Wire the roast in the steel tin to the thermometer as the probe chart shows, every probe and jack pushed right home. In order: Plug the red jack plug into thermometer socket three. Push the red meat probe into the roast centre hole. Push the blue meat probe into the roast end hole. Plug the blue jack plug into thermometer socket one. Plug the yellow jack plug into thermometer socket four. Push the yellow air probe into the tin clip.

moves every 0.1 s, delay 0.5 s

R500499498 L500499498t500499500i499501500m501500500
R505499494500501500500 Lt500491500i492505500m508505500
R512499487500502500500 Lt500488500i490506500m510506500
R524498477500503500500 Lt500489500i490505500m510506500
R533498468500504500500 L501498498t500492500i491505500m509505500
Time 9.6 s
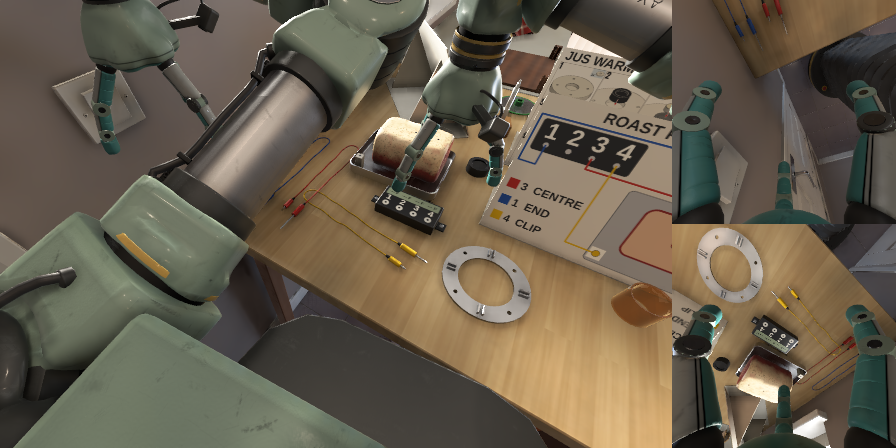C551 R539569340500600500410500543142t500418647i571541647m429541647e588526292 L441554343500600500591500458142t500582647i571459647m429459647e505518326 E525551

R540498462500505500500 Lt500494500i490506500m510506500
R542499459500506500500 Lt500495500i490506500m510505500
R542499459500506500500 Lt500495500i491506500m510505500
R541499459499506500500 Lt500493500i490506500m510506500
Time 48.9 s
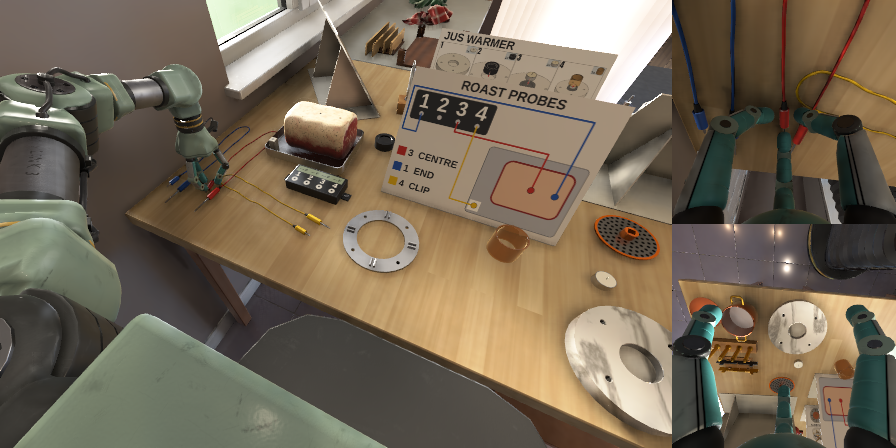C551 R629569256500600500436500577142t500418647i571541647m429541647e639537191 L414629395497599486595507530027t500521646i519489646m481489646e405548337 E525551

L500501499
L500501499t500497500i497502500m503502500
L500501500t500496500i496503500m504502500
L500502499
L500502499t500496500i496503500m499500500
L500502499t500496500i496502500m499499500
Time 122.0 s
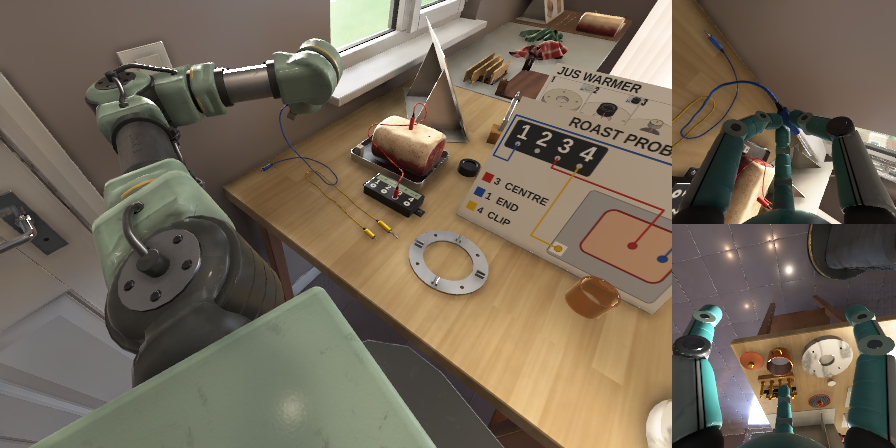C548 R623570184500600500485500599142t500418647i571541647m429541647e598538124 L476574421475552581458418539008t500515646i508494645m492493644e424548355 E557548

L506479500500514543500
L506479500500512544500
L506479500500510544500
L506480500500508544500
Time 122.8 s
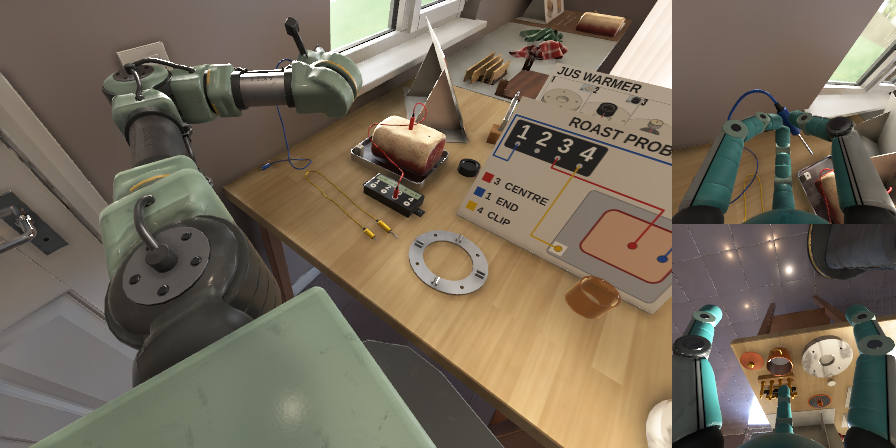C548 R623570184500600500485500599142t500418647i571541647m429541647e598538124 L481558422471521593566434536007t500515646i507493645m492494645e429547358 E557548

L501490500500501521500
L500494500500500512500
L499496500500500506500
hold
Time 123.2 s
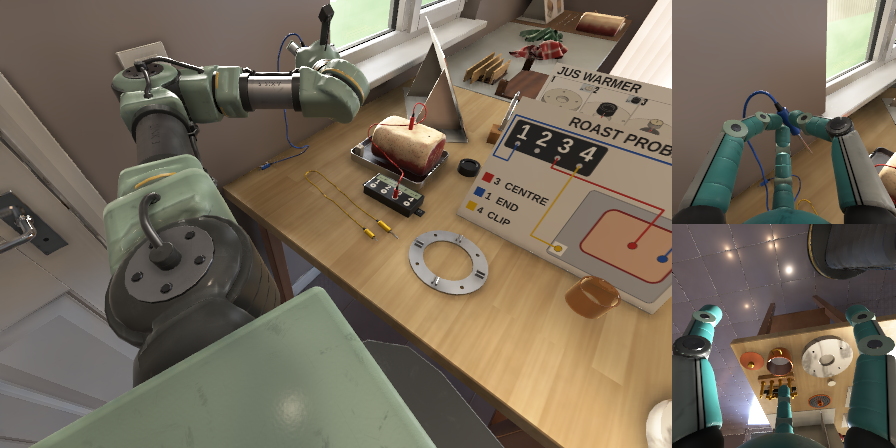C548 R623570184500600500485500599142t500418647i571541647m429541647e598538124 L483551423470506595593479530007t500515646i507493645m492494645e431547359 E557548

hold
hold
hold
hold
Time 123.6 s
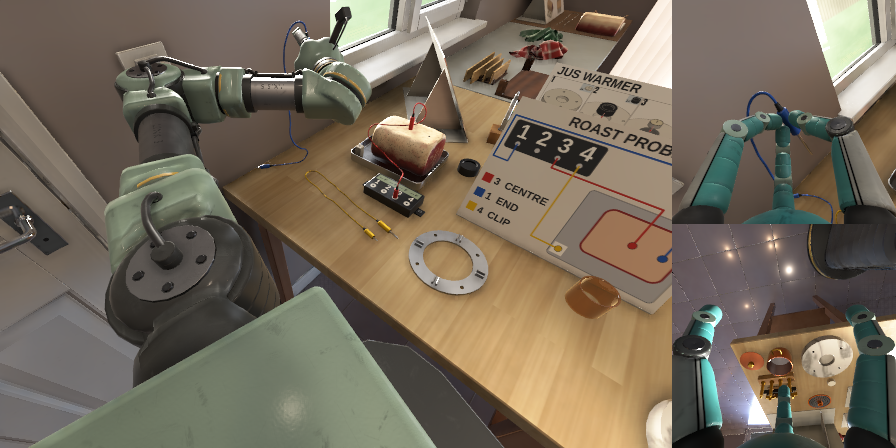C548 R623570184500600500485500599142t500418647i571541647m429541647e598538124 L484548424470500595595498530007t500515646i507493645m492494645e431547359 E557548

L499499499
hold
hold
L499499499
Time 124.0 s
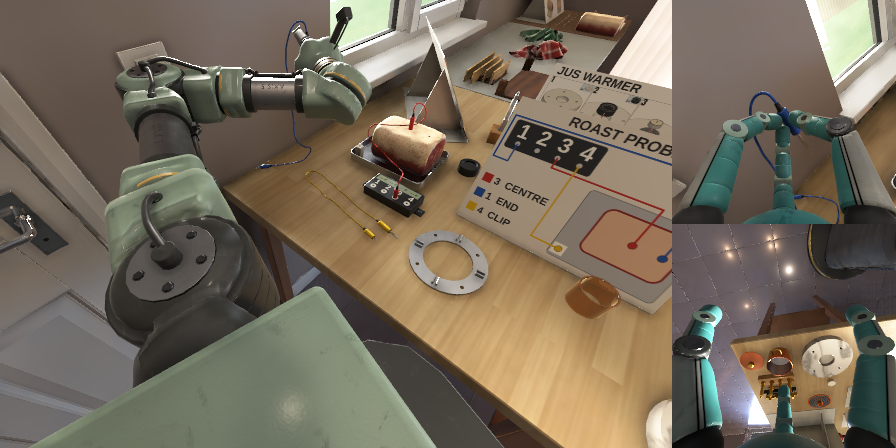C548 R623570184500600500485500599142t500418647i571541647m429541647e598538124 L484548424470499595595499530007t500515646i507493645m492494645e431547359 E557548

B503506491
B508515475
B513526457
B517533445
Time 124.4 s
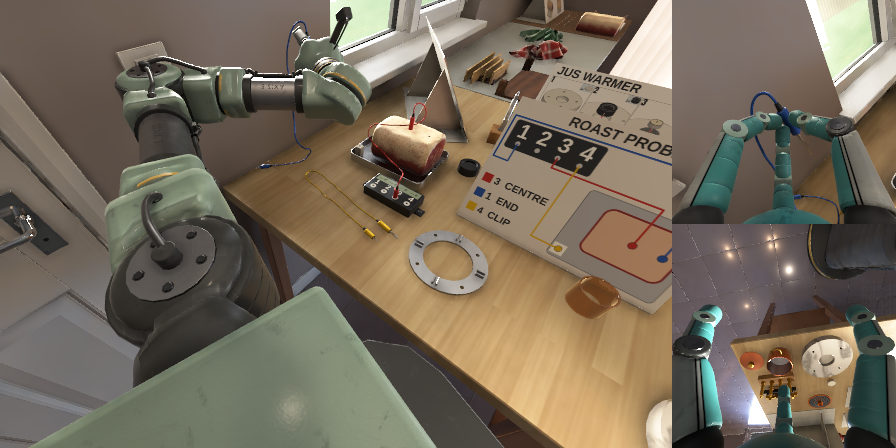C548 R623570184500600500485500599142t500418647i571541647m429541647e598538124 L484548424470499595595498530007t500515646i507493645m492494645e431547359 E557548

B520536440
B519534442
B515528452
L500495494 B510519468
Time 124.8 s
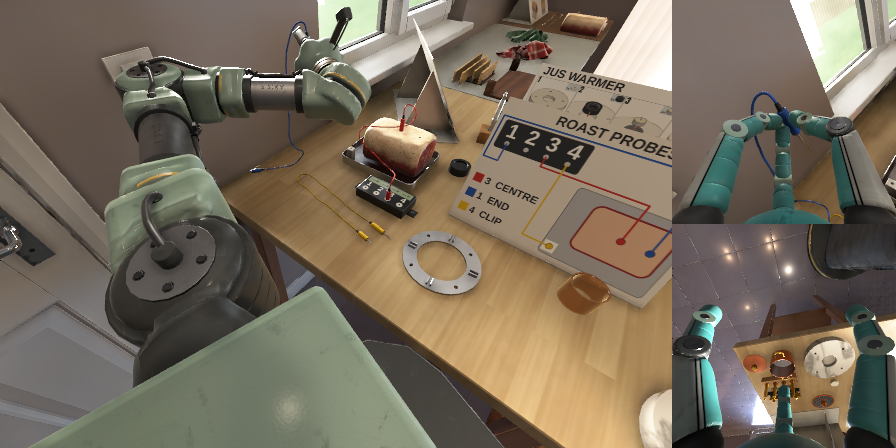C548 R623570184500600501485499599142t500418647i571541647m429541647e598538127 L484547424470499595595498530007t500515646i507493645m492494645e431547362 E557548

B505508486
hold
hold
hold
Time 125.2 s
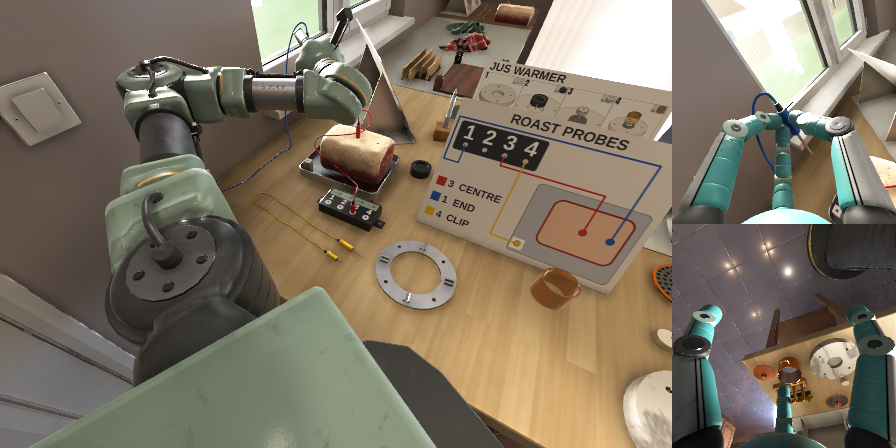C548 R624569183500600499485500599142t500418647i571541647m429541647e599538122 L484550423470500595595499530007t500515646i507493645m492494645e432547357 E557548

hold
hold
hold
hold
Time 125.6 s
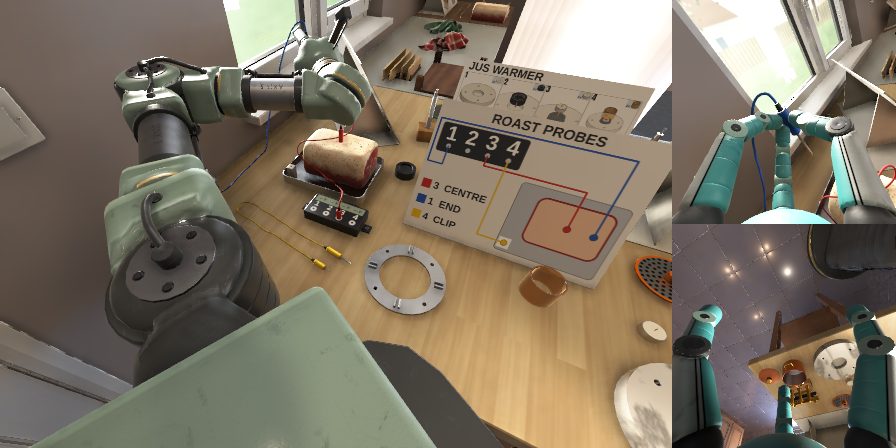C548 R623570183500600500485500599142t500418647i571541647m429541647e597539124 L483548423470499595595498530007t500515646i507493645m492494645e431547360 E557548

hold
hold
hold
hold
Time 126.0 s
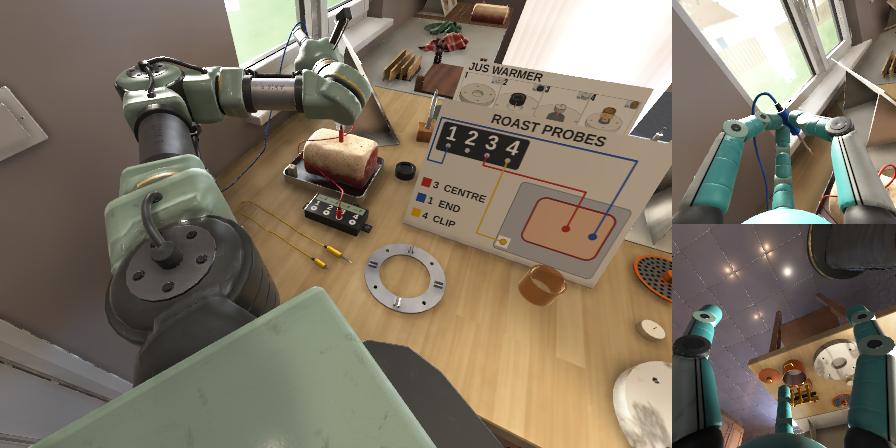C548 R623569184500600500485500599142t500418647i571541647m429541647e598538124 L484549424470500595595499530007t500515646i507493645m492494645e431547359 E557548

hold
hold
hold
hold
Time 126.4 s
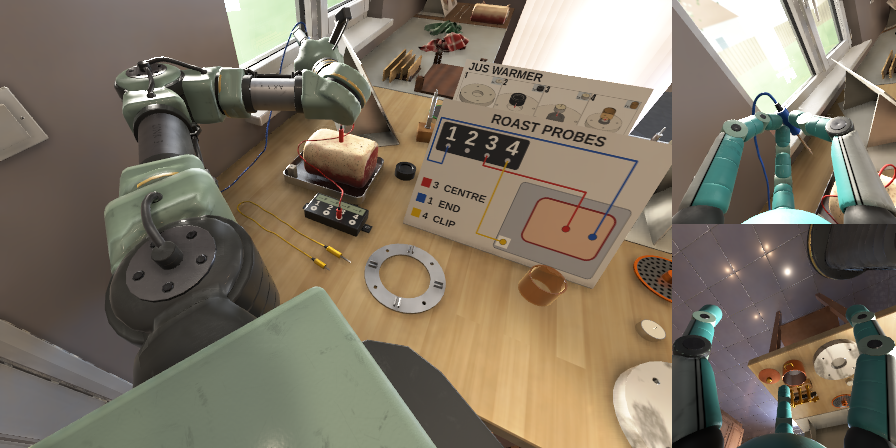C548 R623570184500600500485500599142t500418647i571541647m429541647e598538124 L483548424470499595595498530007t500515646i507493645m492494645e431547360 E557548

hold
hold
L501498499
L508497498
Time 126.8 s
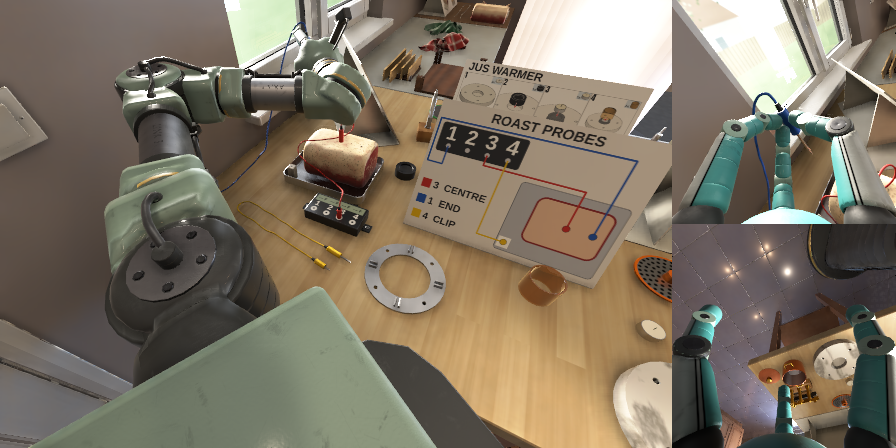C548 R623570184500600500485500599142t500418647i571541647m429541647e598538124 L484548424470500595595498530007t500515646i507493645m492494645e431547359 E557548

L518495497
L532492495
L542490494
L548488493
L549490493
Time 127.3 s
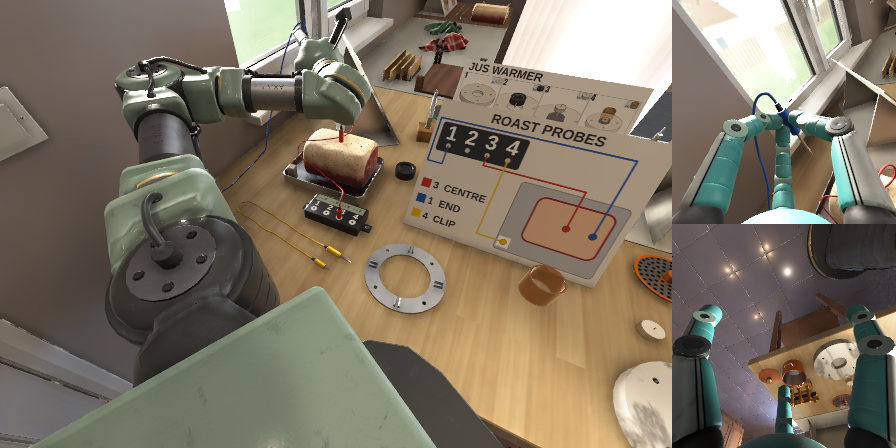C548 R623570184500600500485500599142t500418647i571541647m429541647e598538124 L484548424470500595595498530007t500515646i507493645m492494645e432547360 E557548

L546498494
L540511494
L526527496
L513540497e519515502
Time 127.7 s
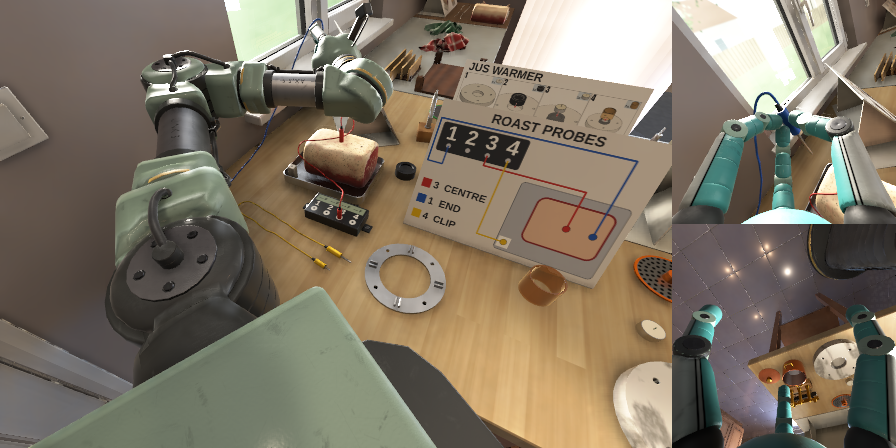C548 R623570184500600500485500599142t500418647i571541647m429541647e598538124 L496546422470500595595498530007t500515646i507493645m492494645e446546365 E557548

L503548498e508514501
L499550499
L498550499
L499548499
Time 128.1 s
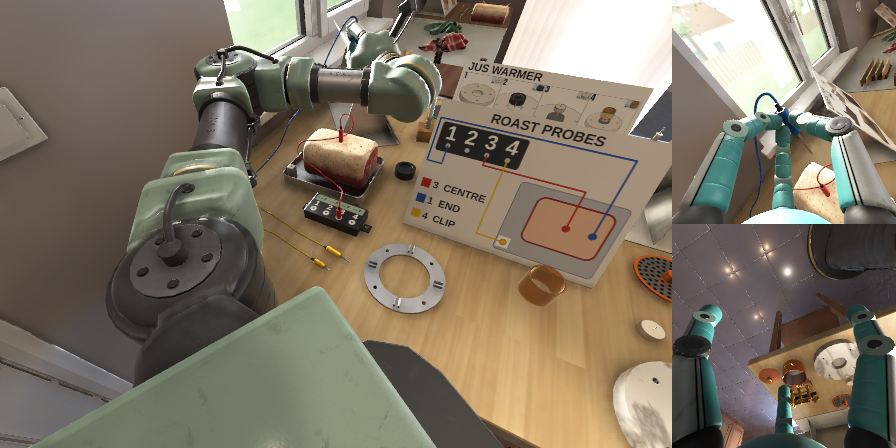C548 R623570184500600500485500599142t500418647i571541647m429541647e598538124 L513547420470500595595498530007t500515646i507493645m492494645e461548369 E557548

L500545498
L499539499
L499529499
L499520499
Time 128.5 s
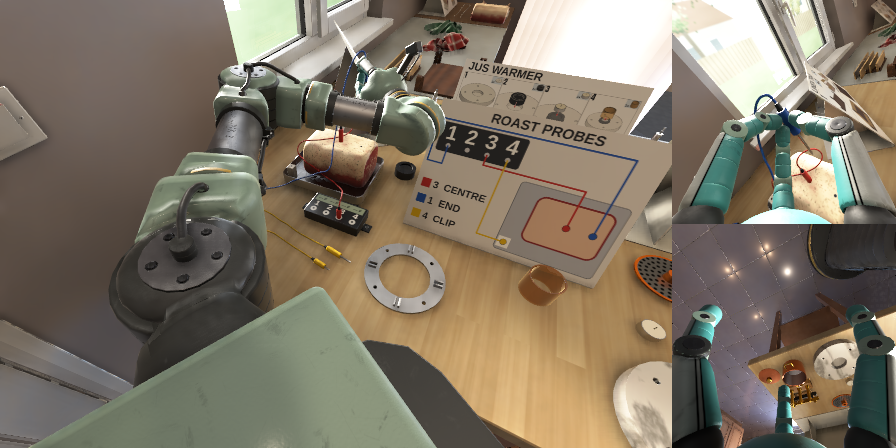C548 R623569183500600500485500599142t500418647i571541647m429541647e598538124 L515564420470499595595498530007t500515646i507493645m492494645e464553369 E557548

hold
L499503499
L499499499
hold
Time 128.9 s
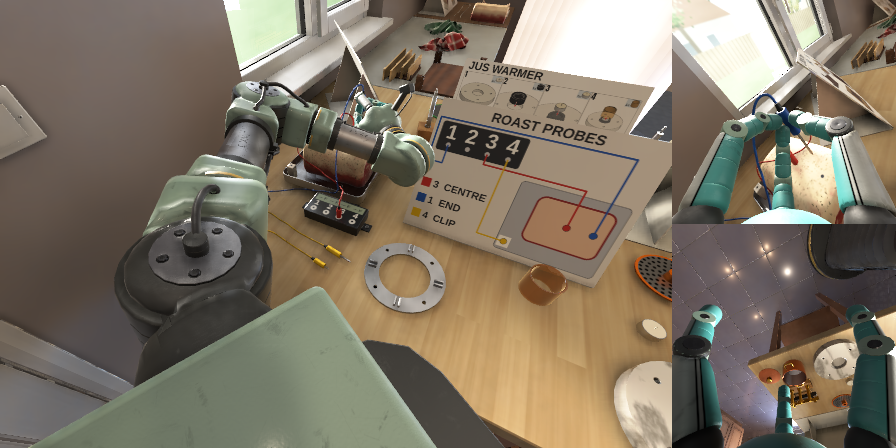C548 R623569184500600500485500599142t500418647i571541647m429541647e598538124 L515581420470499595595498530007t500515646i507493645m492494645e466559368 E557548

hold
L499501496500500501500
L499504494500500502500
L500507493500500502500
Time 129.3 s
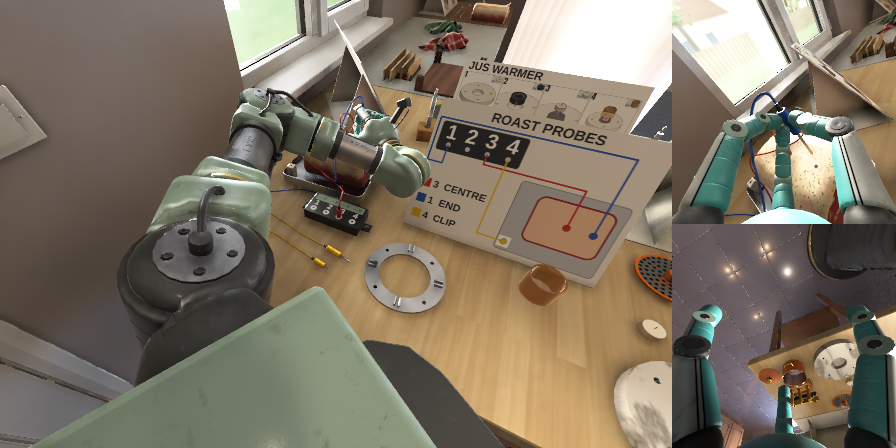C548 R623569184500600500485500599142t500418647i571541647m429541647e598538124 L515585420470499595595498530007t500515646i507493645m492494645e467560368 E557548

L500508494
L500507496
L499506497500500501500
L498504499
L498504500
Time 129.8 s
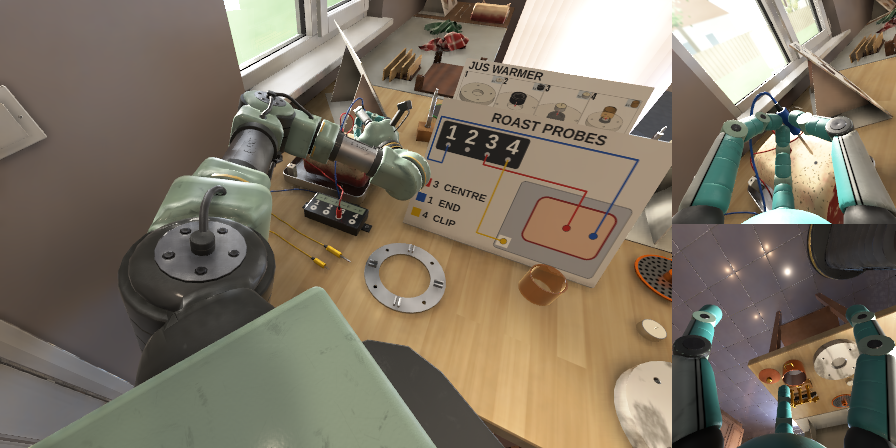C548 R623569184500600500485500599142t500418647i571541647m429541647e598538124 L515587419470499595595500530007t500515646i507493645m492494645e467562368 E557548

L498503500
L499503499
hold
hold
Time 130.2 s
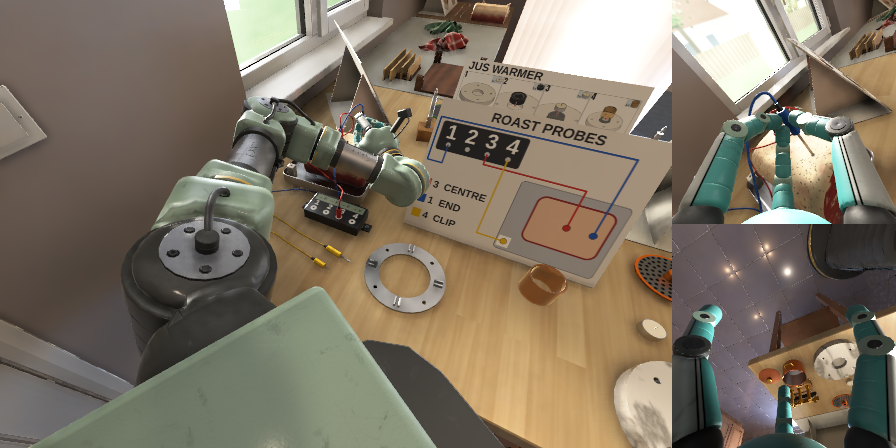C548 R623569184500600500485500599142t500418647i571541647m429541647e598538124 L515589418470499595595501530007t500515646i507493645m492494645e467564368 E557548

hold
hold
L499502499t500489495i490509493m510508493
L499504499t500480488i479515483m521514483
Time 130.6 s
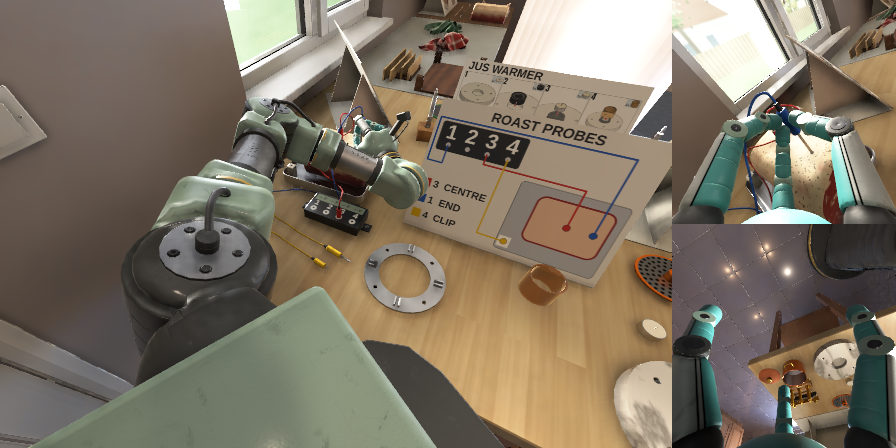C548 R623569184500600500485500599142t500418647i571541647m429541647e598538124 L515591418470499595595501530007t500515646i507493645m492494645e468564368 E557548

L499506499t500473482i472519473m528518473
L499506499t500475484i475518476m526518476
L499504499498500499500t500484491i482514484m518514484
L499503499494500498500t500498499i498505496m502505496e502492501
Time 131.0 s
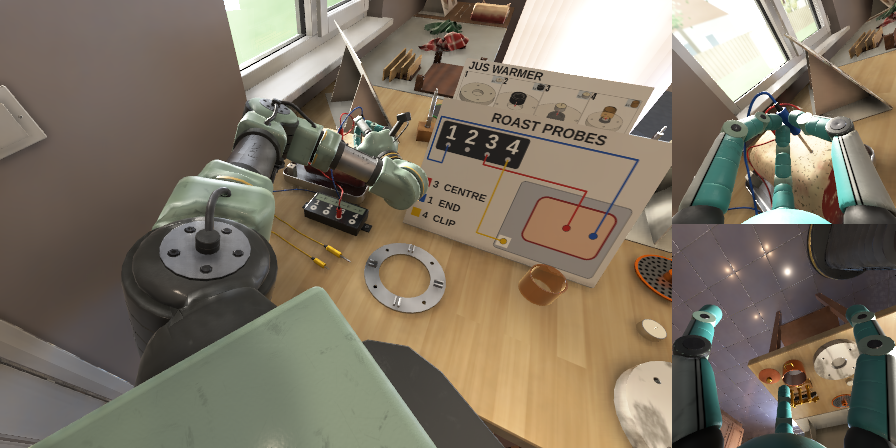C548 R623569184500600500485500599142t500418647i571541647m429541647e598538124 L515591418470499595595501530006t500514646i507493644m492494644e468564368 E557548

L498501500488500496500t500509503i511497502m490498502
L498499501484500495500t500510504i512497503m489497503
L498495502479500493500t500512504i511496503m490495503
L499494502475500492500i506498502m495497502
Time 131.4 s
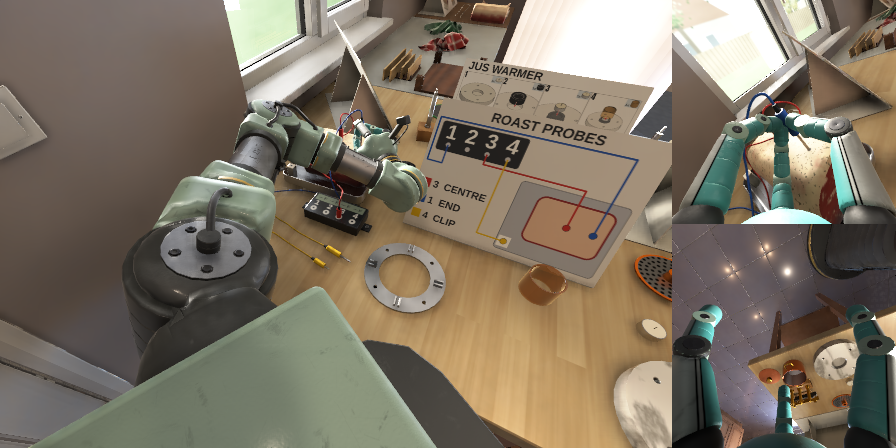C548 R623569184500600500485500599142t500418647i571541647m429541647e598538124 L515593419470498595595501530004t500511643i505492644m494492644e468565368 E557548

L499493501472500491500t500501500
L500493501471500491500
L500493502471500491500t500498500
L499493503471500491500
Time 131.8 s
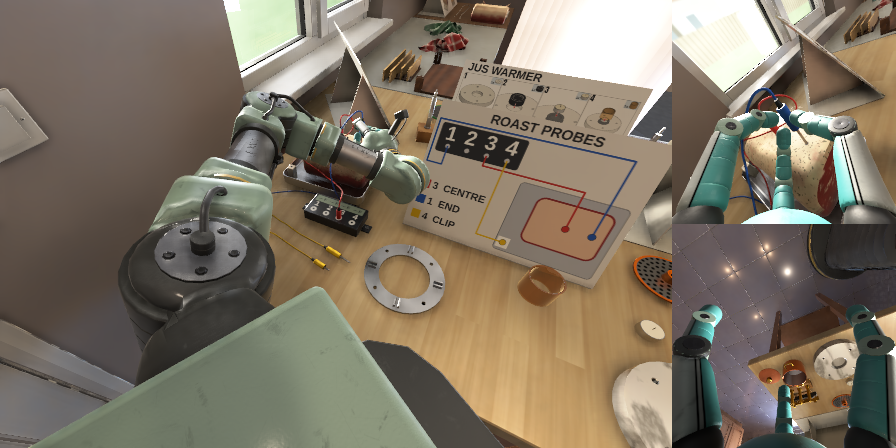C548 R623570184500600500485500599142t500418647i571541647m429541647e598538124 L515594419471518594595501530022t500520647i515490646m485491646e466560368 E557548

L499494503471500490500t500499500
L499494504471500490500
L499495504471501490500
L499495504471501491500
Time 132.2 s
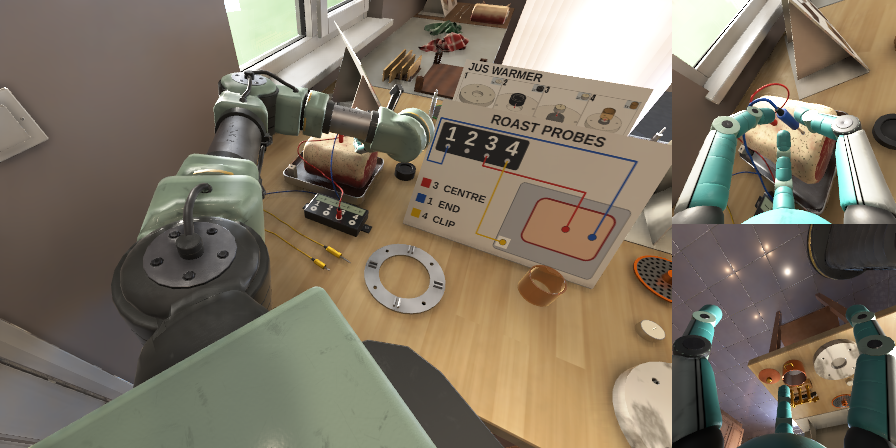C548 R623570184500600500485500599142t500418647i571541647m429541647e598538124 L515593419474553581595501530025t500521647i517490647m483489647e461552369 E557548

L498496504471500491500
L499496504472500491500
L499497504474500491500i501500500
L499497503476501492500
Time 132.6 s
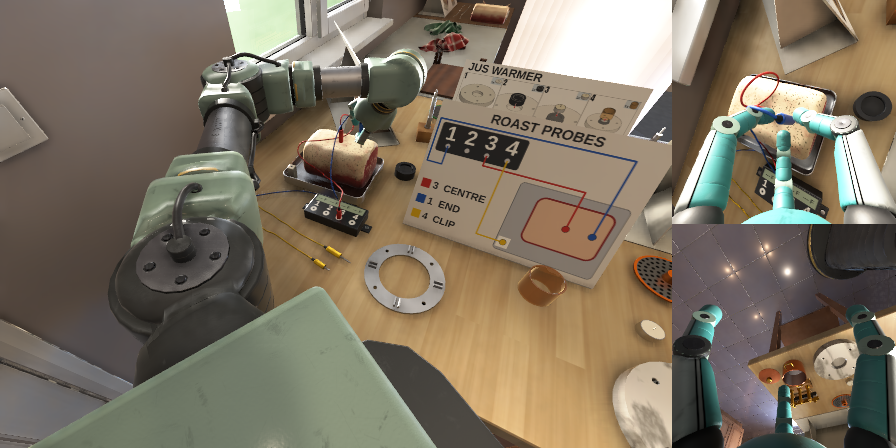C548 R623570184500600500485500599142t500418647i571541647m429541647e598538124 L516593420483582555596501529025t500520647i517490647m483489647e458548368 E557548

L498498502481500493500
L498498501485500495500
L498498500492500497500
hold
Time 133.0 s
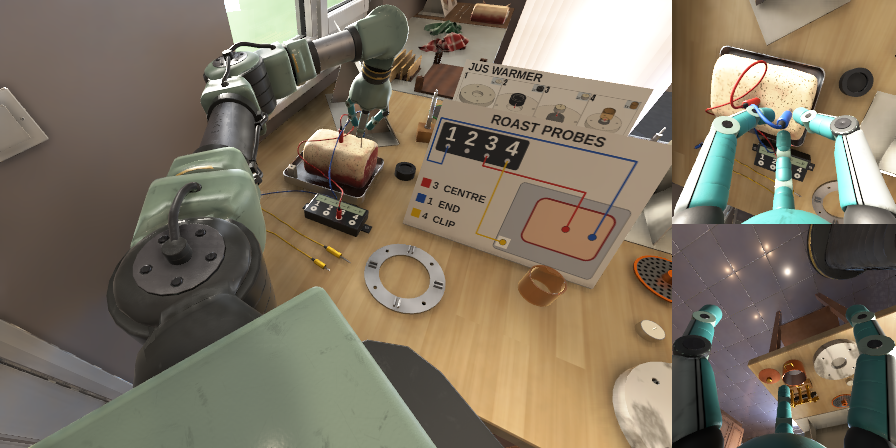C548 R623570184500600500485500599142t500418647i571541647m429541647e598538124 L516592421493597522596500529025t500520647i518489647m483489647e462546369 E557548

hold
hold
Lt500495500i496503500m504503500
L498498500t500494500m505503500
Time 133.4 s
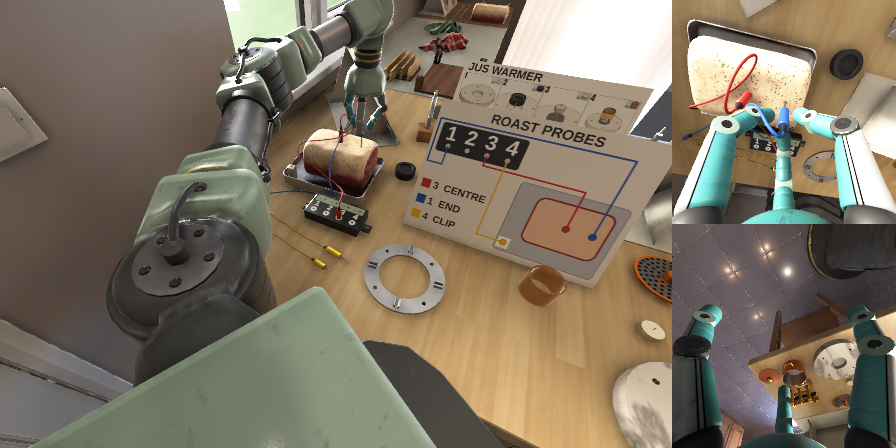C548 R623570183500600500485500599142t500418647i571541647m429541647e598538124 L516592421501600501596499528025t500520647i518490647m483489647e468545369 E557548

Lt500494500i495503500m505503500
Lt500494500i495503500m505503500
Lt500494500i495503500m505503500
Lt500499500i495503500m505503500
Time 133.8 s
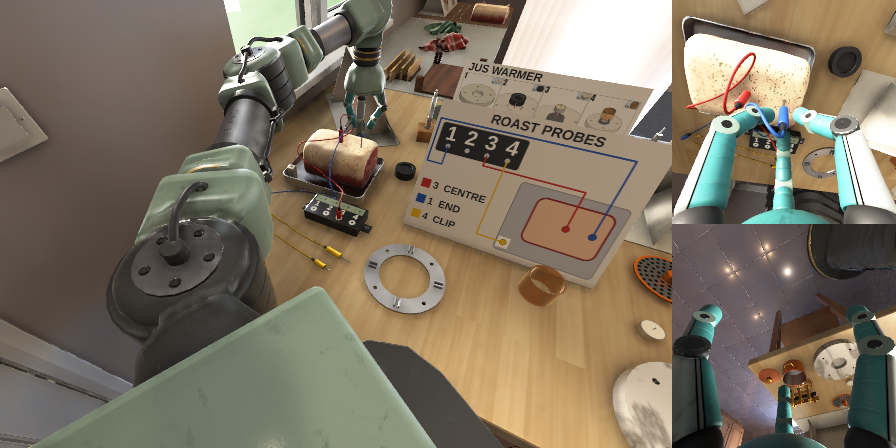C548 R623570183500600500485500599142t500418647i571541647m429541647e598538124 L516592421501600501596499528023t500519647i517490647m483490647e468545369 E557548

Lt500497499i497501499m503502499
Lt500485492i483510489m517510489
Lt500474484i471516477m529517476
Lt500468478i464521467m536521466
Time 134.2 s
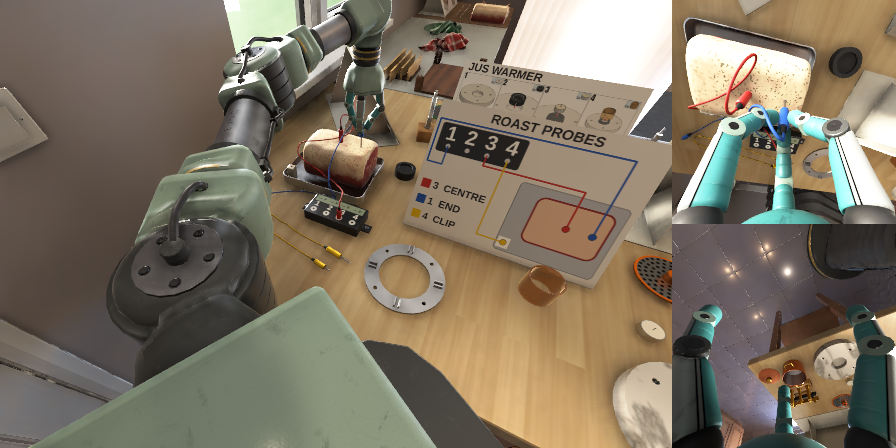C548 R623570183500600500485500599142t500418647i571541647m429541647e598538124 L515592421501600501596499528010t500512648i512493647m489493647e468545369 E557548

hold
L500498498
hold
L500498498
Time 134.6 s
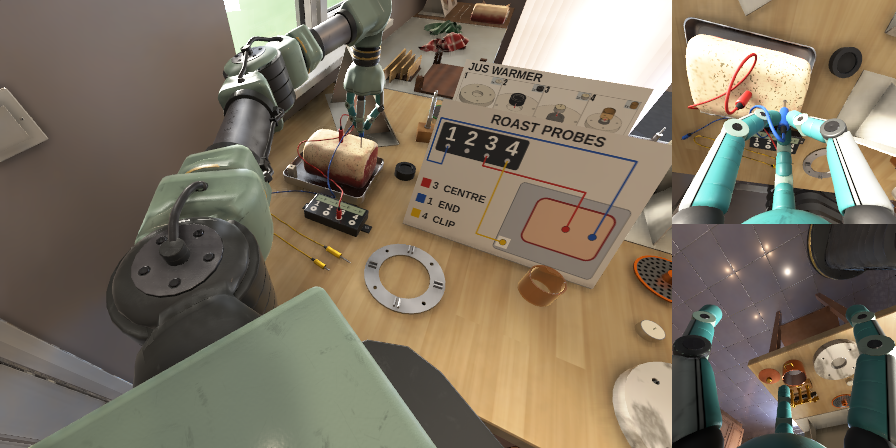C548 R623570183500600500485500599142t500418647i571541647m429541647e598538124 L515592421501600501596499528006t500511647i510494647m491495647e468545369 E557548

L500499498
L500500498
L500502499
L499504499
L499507499
L499509499
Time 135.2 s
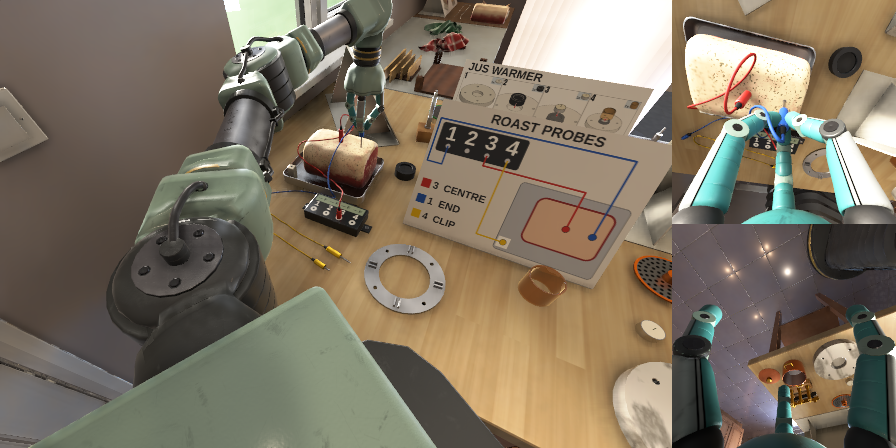C548 R623570183500600500485500599142t500418647i571541647m429541647e598538124 L516592421501600501596499528005t500510647i510494646m491495647e468545369 E557548

L499512499
L499513499
L498514499
L498517499
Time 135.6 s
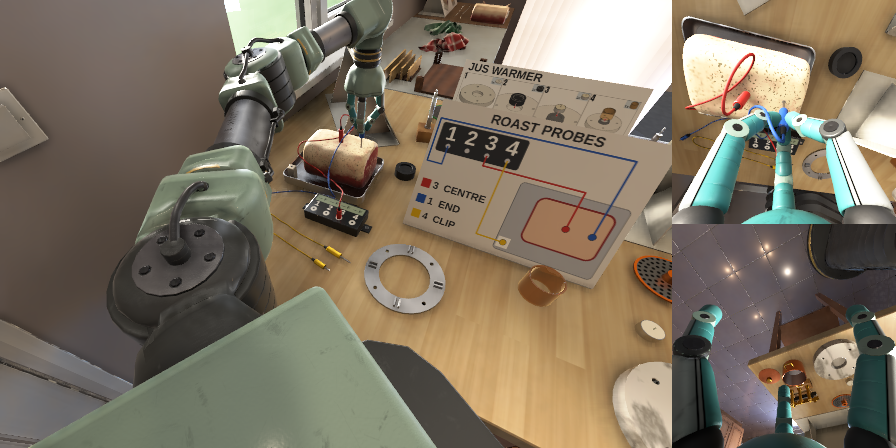C548 R623570184500600500485500599142t500418647i571541647m429541647e598538124 L516593421501600501596499528005t500510647i510494646m491495646e468545369 E557548

L498516500
L498514499
L498512499499500500500
L498510499
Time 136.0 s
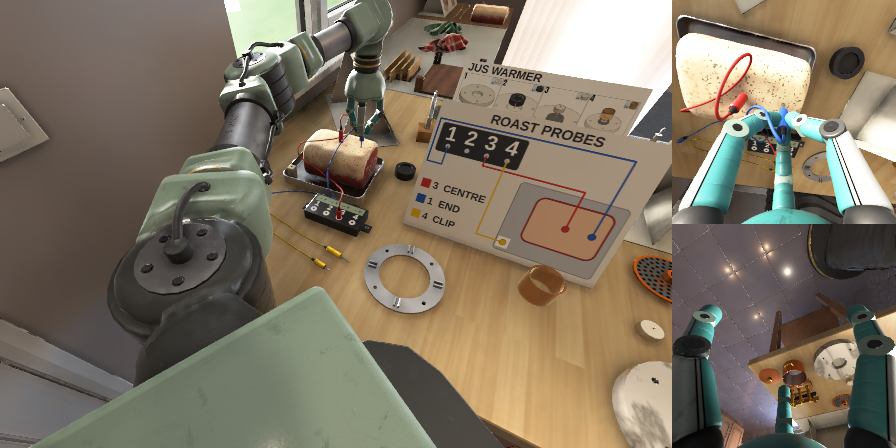C548 R623570184500600500485500599142t500418647i571541647m429541647e598538124 L516596421501600501596499528005t500510647i510494646m492495646e468547370 E557548

L498508499
hold
hold
hold
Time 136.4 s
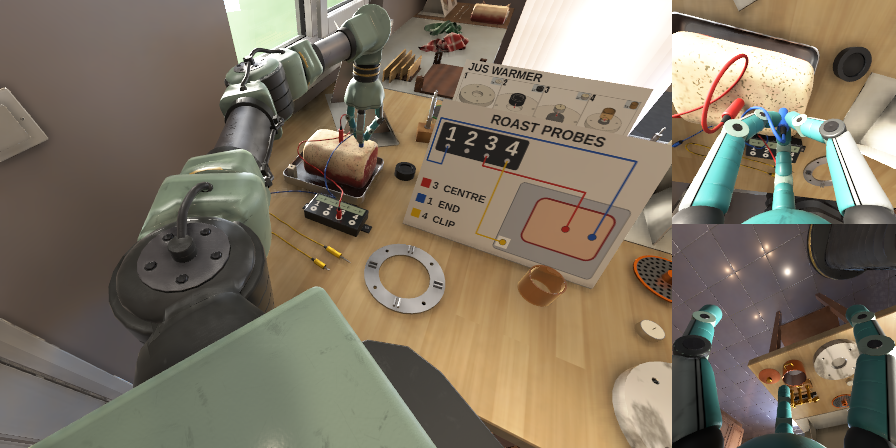C548 R623570184500600500485500599142t500418647i571541647m429541647e598538124 L516600421501600501596499528005t500510647i510494646m492495646e468549369 E557548

L498504499t500473482i468519472m532519472
L498501499t500484491i480512486m519512486e502497501
L499498499t500505498i502500498m497499498
L499494499t500511500i509495500m490494500
L499486499t500512500i510494500m489494500
L499478499500498500500i509495501
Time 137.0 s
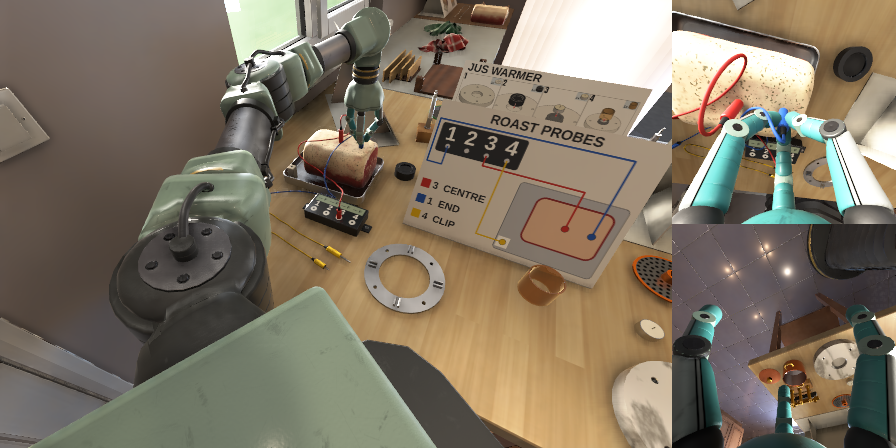C548 R623570184500600500485500599142t500418647i571541647m429541647e598539124 L516601421501600501596499528005t500510647i510494646m492495646e468549370 E557548

L498477498500491500500t500503500i504498501m496498501
L497477498500482501500t500499500i500500501
L496471498500468501500m501500500
L495464499500457501500
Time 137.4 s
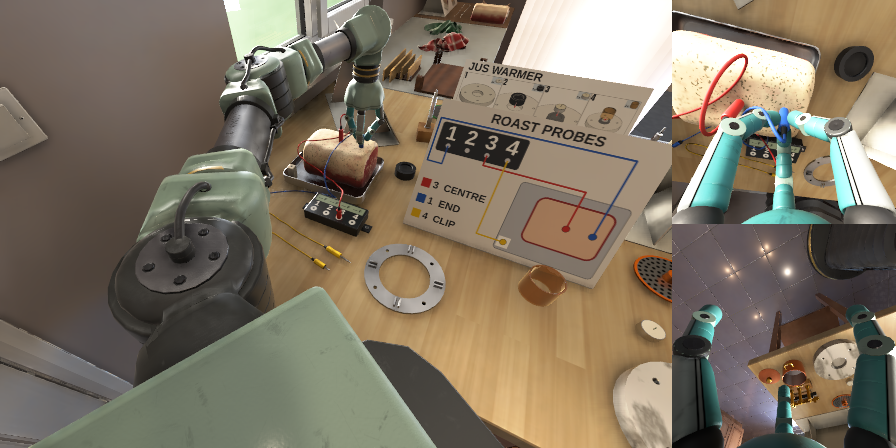C548 R623570184500600500485500599142t500418647i571541647m429541647e598538124 L516599421500600500596500528017t500518646i514492646m486492645e468547369 E557548

L493464498501450501500
L492470498501448502500
L490478497501447502500
L489485497501447502500
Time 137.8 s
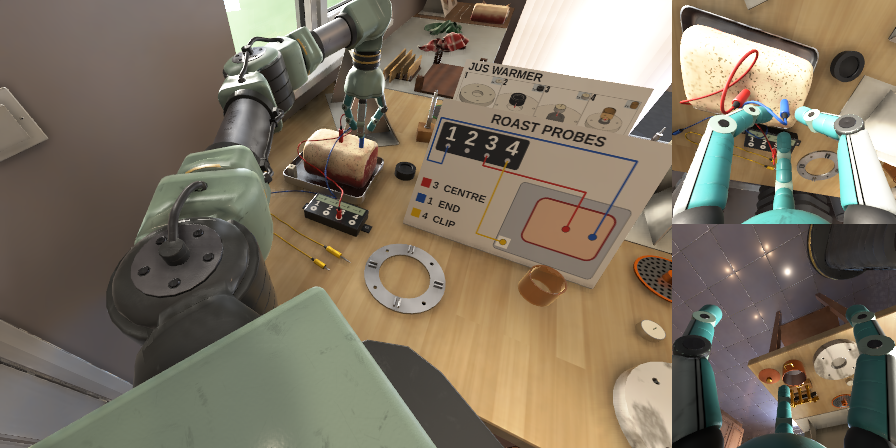C548 R623570184500600500485500599142t500418647i571541647m429541647e598538124 L515591421500600500590500543029t500522646i520489647m480489647e468543369 E557548

L488492497501447502500e495488497
L488495498502448501500
L487498498502448501500
L487500497502448501500
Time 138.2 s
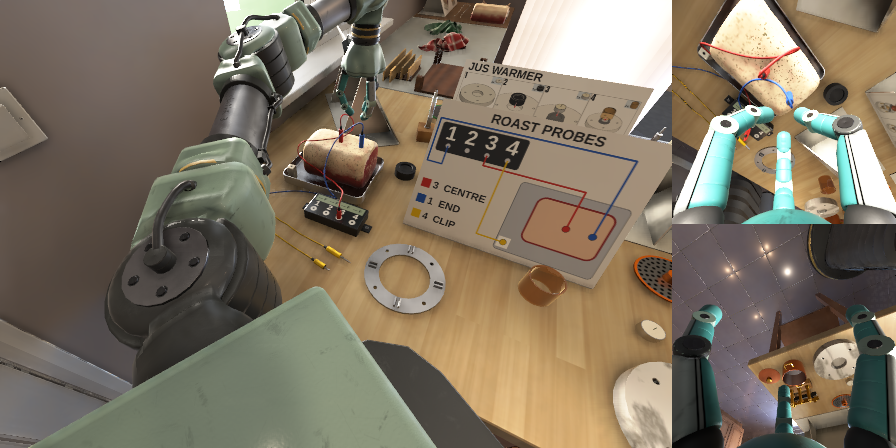C548 R623570183500600500485500599142t500418647i571541647m429541647e598538124 L513580421498600500548501588028t500522646i519489647m481489646e468536369 E557548

L487502497502447502500
L487503497503447502500
L486505497503447502500
L486506497503448502500
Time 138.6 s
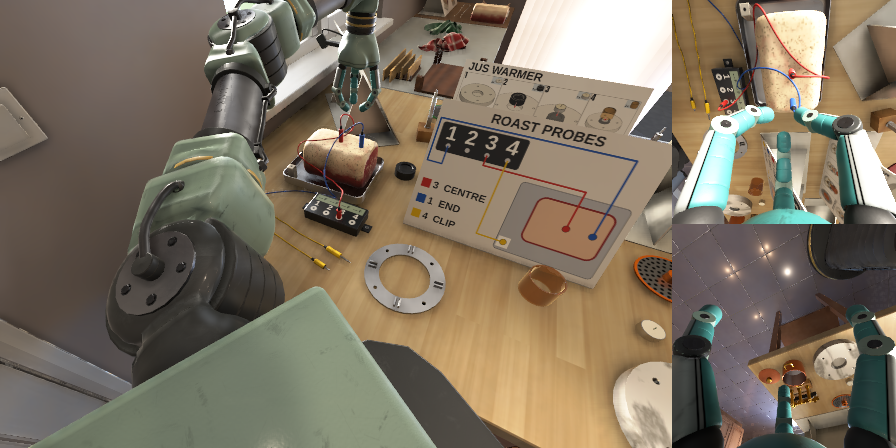C548 R623570183500600500485500599142t500418647i571541647m429541647e598538124 L509577420496600500482499598028t500522646i519489647m481489646e465532368 E557548

L486507497504448501500
L486507497504448501500e491495498
L485507497504448502500e492496498
L486507497504448502500e492497497
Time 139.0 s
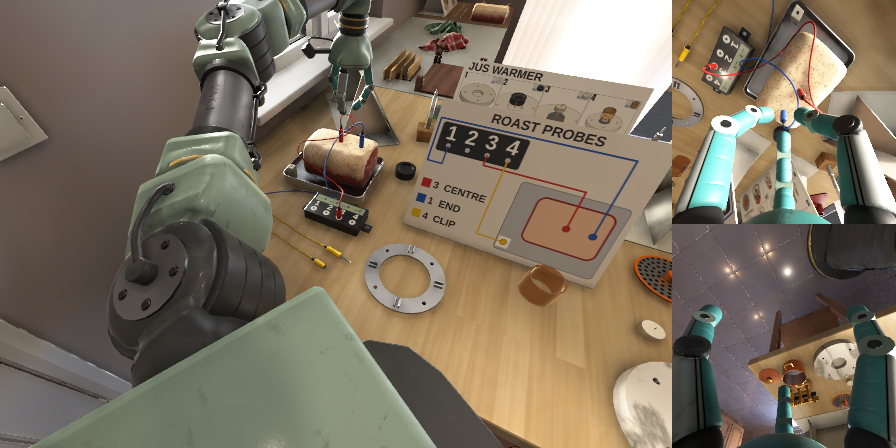C548 R623569184500600500485500599142t500418647i571541647m429541647e598538124 L504578419494600500424495565028t500522646i519489647m481489646e461531367 E557548

L486507496505448502500
L486508496505447502500
L486507497505448502500e491506498
L485507497506448502500
